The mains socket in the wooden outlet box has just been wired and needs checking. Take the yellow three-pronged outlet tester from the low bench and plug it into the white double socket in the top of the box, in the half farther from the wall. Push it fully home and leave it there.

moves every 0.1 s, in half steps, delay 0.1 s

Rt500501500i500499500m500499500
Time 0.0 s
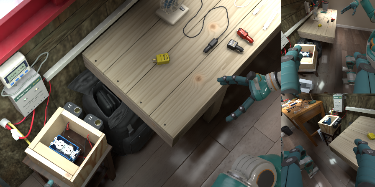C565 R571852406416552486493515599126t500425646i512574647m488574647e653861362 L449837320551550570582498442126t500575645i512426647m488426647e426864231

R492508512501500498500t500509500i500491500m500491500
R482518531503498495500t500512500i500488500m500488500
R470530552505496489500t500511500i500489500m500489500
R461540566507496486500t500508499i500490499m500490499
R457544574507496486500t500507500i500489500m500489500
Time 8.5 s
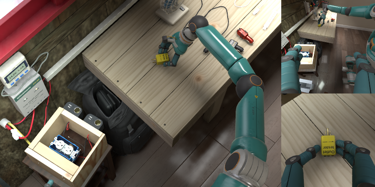C565 R521907474451587490480500598037t500473645i512526646m488526647e591853418 L449837320551550570582498442126t500575645i512426647m488426647e426864231

Rt500504500i500495500m500495500
Rt500499500i500495500m500499500
Rt500518494i500487496m500487496
Rt500535483i500475490m500473489
Rt500546470i500465482m500463481
R500498500t500544472
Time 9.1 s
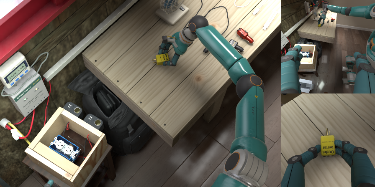C565 R521907474451586490480500598030t500476645i512523646m488523646e591853418 L449837320551550570582498442126t500575645i512426647m488426647e426864231

R500484500i500463482m500462481
R497468496503498499500
R495454482510490498500
R494452468518482495500e541468498
R493456465520482496500
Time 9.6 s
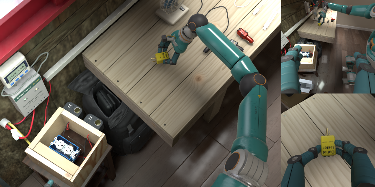C565 R520900472452587492475495597029t500477644i512523646m488523646e594851418 L449837320551550570582497442126t500575645i512426647m488426647e426864231

R493468470515484496500
R495482482508490497500
hold
hold
R500500500499500502500
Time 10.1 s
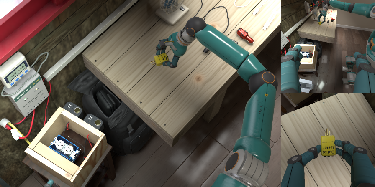C565 R519894467455589496466486593029t500477644i512523646m488523646e600845417 L449837320551550570582498442126t500575645i512426647m488426647e426864231

hold
hold
R488496488507494499500
R475490474515486496500
R462486459522480495500
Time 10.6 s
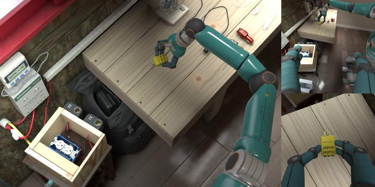C565 R518893465455589498463483591029t500477644i512523646m488523646e601845417 L449837320551550570582498442126t500575645i512426647m488426647e426864231

R454484453525476494500
R453486450527474495500
R453486450527472495500
R454486448527472495500
R452488448527474495500
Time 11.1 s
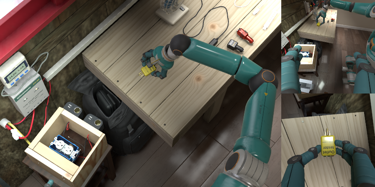C565 R506889452458590510442464574029t500477644i512523646m488523646e600844418 L449837320551550570582498442126t500575645i512426647m488426647e426864231

R451490449527474495500
R453492450527474495500
R454492448527474495500
R454494448527474495500
R451496449528472494500
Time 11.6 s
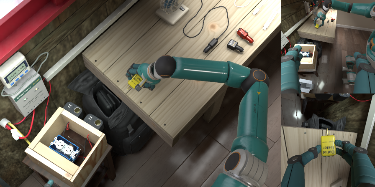C565 R493886439457587523426451546029t500477644i512523646m488523646e594845419 L449837320551550570582498442126t500575645i512426647m488426647e426864231

R453496450528474494500
R453496450527474495500
R453498450527474495500e454510502
R453500450527474495500
R453502450527472495500t500542474i500463481
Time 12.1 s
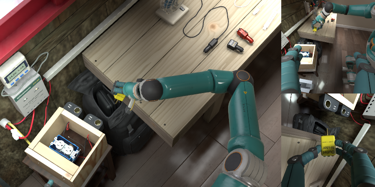C565 R479885424453581536416447509029t500477644i512523646m488523646e579850420 L449837320551550570582498442126t500575645i512426647m488426647e426864231

R454504448528472494500
R453504450528474494500
R453504450527474495500
R453506450529474496500
R455506451529474496500
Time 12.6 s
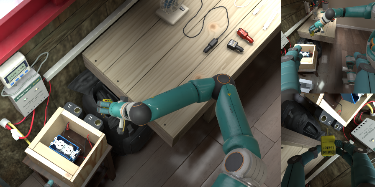C565 R468885411447573543415452478029t500477644i512523646m488523646e568854419 L449837320551550570582498442126t500575645i512426647m488426647e426864231

R453508450527474495500e447506490
R453510450528474494500
R452510452528474494500
R454512453527472495500
R455512451527472495500
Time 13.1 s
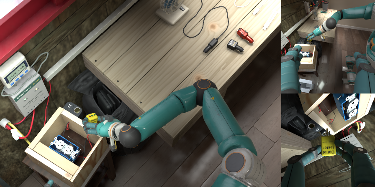C565 R454888397438563547424467444029t500477644i512523646m488523646e551857414 L449837320551550570582498442126t500575645i512426647m488426647e426864231

R453514450527474495500
R453516450527474495500
R455516451527472495500e454498480
R456516454527474495500e456496481
R460514460524478496500e461500479
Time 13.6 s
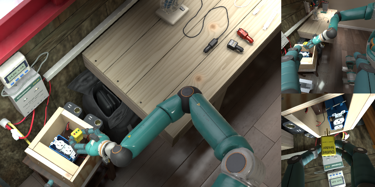C565 R441891383429553546440488421029t500477644i512523646m488523646e539858408 L449837320551550570582498442126t500575645i512426647m488426647e426864231

R468512466520482496500e469502481
R481508480513488497500e481500488
R490506488505492498500
R494502495
hold
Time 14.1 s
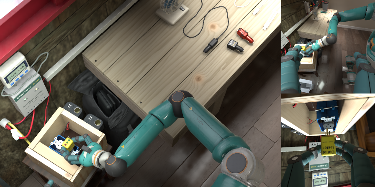C565 R436894377425550544449498414029t500477644i512523646m488523646e534859405 L449837320551550570582498442126t500575645i512426647m488426647e426864231

R500500500
hold
R500500500502500501500
R496504500502496501500
R493510501502494501500
R494514504502496501500
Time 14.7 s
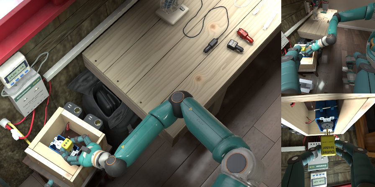C565 R435894377424549542451499413029t500477644i512523646m488523646e534859405 L449837320551550570582498442126t500575645i512426647m488426647e426864231

R497512501502498501500
R498510499
R500510500
R500510500t500542475i500462480
R503508499
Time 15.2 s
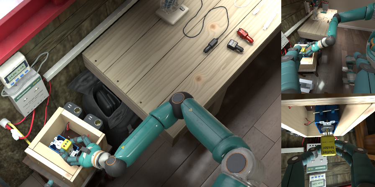C565 R435897377423548542451499413029t500477644i512523646m488523646e535860405 L449837320551550570582498442126t500575645i512426647m488426647e426864231

R503508499
R502508501
R500508500
R500506500501500498500
hold
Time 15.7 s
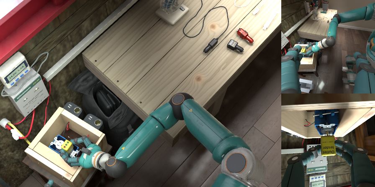C565 R435899377423548542451499413029t500477644i512523646m488523646e535861405 L449837320551550570582498442126t500575645i512426647m488426647e426864231

hold
R501508503
R501516503
R501520503
R501524503
R501526503
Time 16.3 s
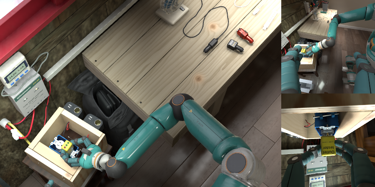C565 R435900377423548542452499413029t500477644i512523646m488523646e535862404 L449837320551550570582498442126t500575645i512426647m488426647e426864231

R502530501
R502536501
R501538503t500543472i500464482
R501538503
R504530502
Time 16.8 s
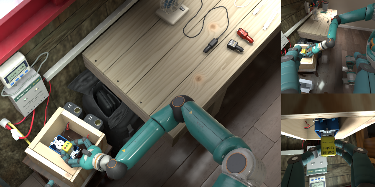C565 R435902377422547543451499413029t500477644i512523646m488523646e535864403 L449837320551550570582498442126t500575645i512426647m488426647e426864231

R504522502e498498499
R502514501
R502508501
R503500499
hold
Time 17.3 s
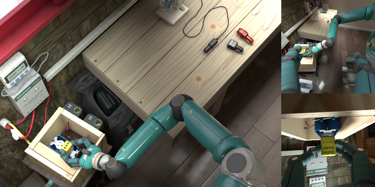C565 R435902377423548542452499413029t500477644i512523646m488523646e535863404 L449837320551550570582498442126t500575645i512426647m488426647e426864231

R502500501
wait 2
Rt500524490i500480493m500479493
Rt500499500i500499500m500499500
Rt500499500i500501500m500501500
Rt500498500i500502500m500502500
Rt500497500i500503500m500503500
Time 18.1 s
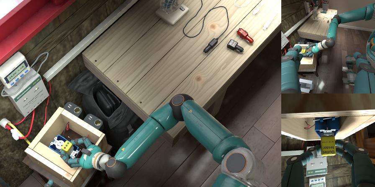C565 R435902377423548542452499413034t500475644i512526647m488525647e535862404 L449837320551550570582498442126t500575645i512426647m488426647e426864231

Rt500495501i500505500m500506500
Rt500494501i500505500
Rt500496501i500503500
Rm500501500
hold
R501496498t500491500i500508500m500508500
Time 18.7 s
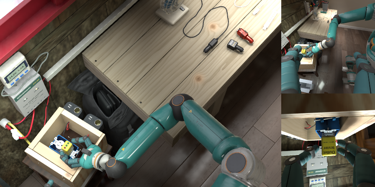C565 R435902378423549542451499413045t500469645i512531647m488531647e535862404 L449837320551550570582498442126t500575645i512426647m488426647e426864231

R504490496t500487500i500512500m500512500
R512476493
R520460487
R529444481
R536432477e502470514
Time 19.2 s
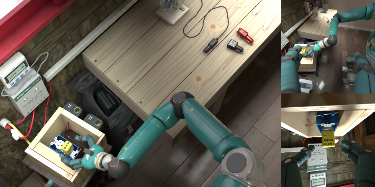C565 R439893375423548542452499413069t500456645i512542647m488543647e536859406 L449837320551550570582498442126t500575645i512426647m488426647e426864231

R540428477e499466515
R538428477e496468512
R532440480e495474506
R520456486
R513476491
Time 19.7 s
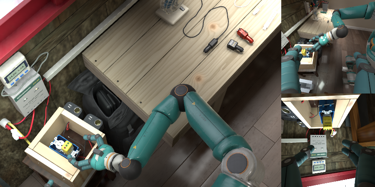C565 R449877370423548542452499412070t500456645i512543647m488543647e535852409 L449837320551550570582498442126t500575645i512426647m488426647e426864231

hold
hold
hold
hold
hold
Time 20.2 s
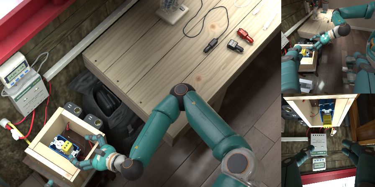C565 R449875369423548542451500413070t500456645i512543647m488543647e535851409 L449837320551550570582498442126t500575645i512426647m488426647e426864231

hold
hold
hold
hold
hold
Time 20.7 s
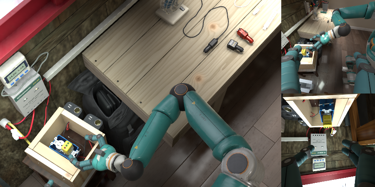C565 R449875369423548542451500413070t500456645i512543647m488543647e535851409 L449837320551550570582498442126t500575645i512426647m488426647e426864231

done
